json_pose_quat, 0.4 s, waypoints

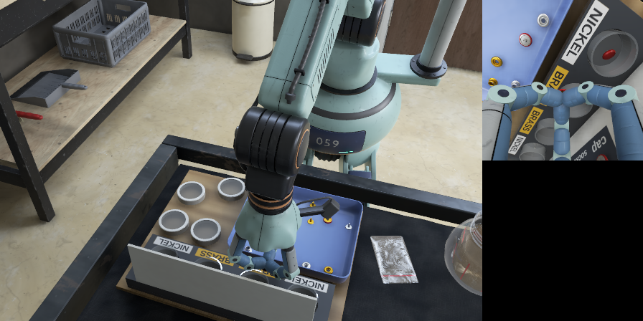R 543 -116 62, 0 1 -100, 98 -18 0, 0, tips 0 -8 131, 7 4 130, -7 3 131. Base. Camera 982 -84 668, -74 -12 -66, -16 99 0
{"arm": {"position": [0.543, -0.116, 0.062], "rotation": [0.002, -0.767, -0.642, -0.002], "gripper": 0.000, "thumb": [0.000, -0.008, 0.131], "index": [0.007, 0.004, 0.130], "middle": [-0.007, 0.003, 0.131]}, "base": [0.000, 0.000, 0.000]}

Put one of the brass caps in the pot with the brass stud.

{"arm": {"position": [0.564, -0.133, 0.057], "rotation": [0.002, -0.764, -0.645, -0.002], "thumb": [0.000, 0.002, 0.123], "index": [-0.007, -0.004, 0.118], "middle": [0.007, -0.004, 0.118]}}
